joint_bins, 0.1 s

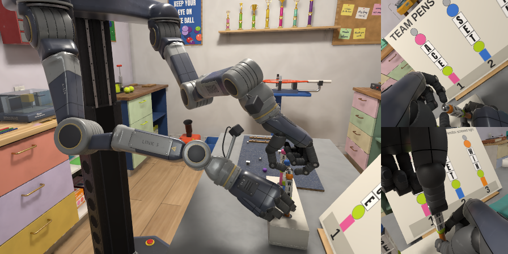R joints 4 31 -42 55 -12 -19 91, 666 21 78, 38 65 -66, 91 -39 14, 0, tips 16 36 124, 16 56 125, 7 45 64, -10 43 56, -22 42 51. L joints -20 54 -13 47 -20 -79 57, 662 25 157, 0 0 -100, -89 -45 0, 6, tips 14 -32 106, 22 -61 108, 6 -45 79, -10 -41 70, -22 -40 62. Torso joints 667. Base. Camera 826 -493 412, -64 72 -28, 75 66 -2

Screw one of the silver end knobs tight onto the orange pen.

128 128 128 128 128 128 128 0 128 128 128 128 128 128 128 128 128 128 128 128 128 128 128 128 128 128 128 128 128 128 16 128 128 128 128 128 128 128 128 128 128 128 128 128 128 128 128 128 128 128
